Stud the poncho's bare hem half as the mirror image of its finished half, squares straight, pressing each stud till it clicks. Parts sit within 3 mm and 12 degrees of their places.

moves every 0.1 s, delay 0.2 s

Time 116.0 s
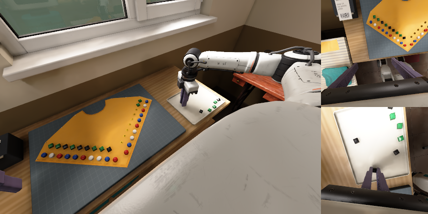C550 R534627363500600500526500403015e596548324 L414575249500600500580500560128e378525186

R459480493500493500500e471500517
R451487492500492499500
R447495491500492500500
R445499491500492500500
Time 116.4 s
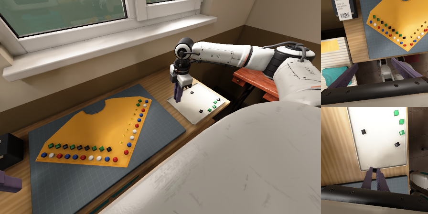C550 R521617361500600500534500406015e589547329 L414575249500600500580500560128e378525186

R445499491500492500500
R445500492500492501500
R446501492500492501500
R451502492501492501500
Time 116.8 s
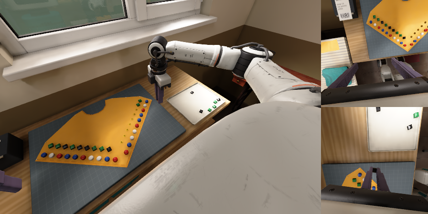C550 R498615358501600500546499411015e569551336 L414575249500600500580500560128e378525186

R458503493501493500500
R469503495500494501500
R480502497500495501500
R490502499
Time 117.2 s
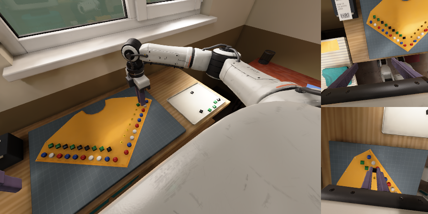C550 R476616355501600500556499417015e549552337 L414575249500600500580500560128e378525186

hold
hold
hold
hold
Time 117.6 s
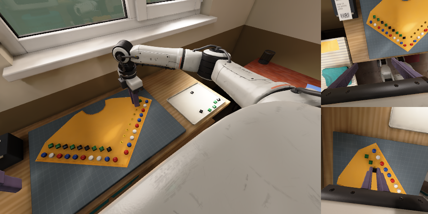C550 R471617354500600500559500419015e543552337 L414575249500600500580500560128e378525186

R498511498
R496522497500499500500
R497521498
R499514499
R500510499
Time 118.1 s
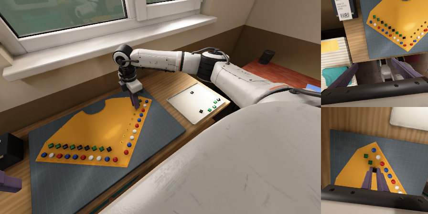C550 R470622353500600500560500420015e543554336 L414575249500600500580500560128e378525186

R500510499
R500512500
R501516500
R501517499
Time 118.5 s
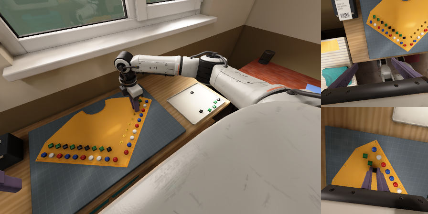C550 R469626353500600500560500420015e542557336 L414575249500600500580500560128e378525186

hold
hold
R500511500
R500506500
R500503500
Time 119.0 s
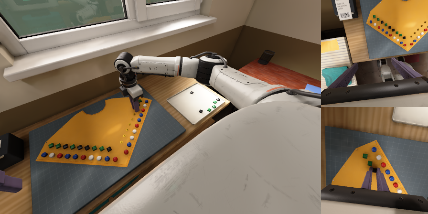C550 R469626354500600501560501420015e542557336 L414575249500600500580500560128e378525186

R500501500500500500510
R500501500500500500507
hold
hold
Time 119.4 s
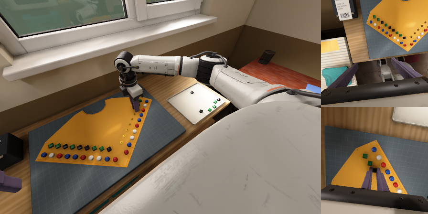C550 R470626353500600500560500420015e542556336 L414574249500600500580500560128e378525186

hold
hold
R500498500
R500491500
R501483500500500500504
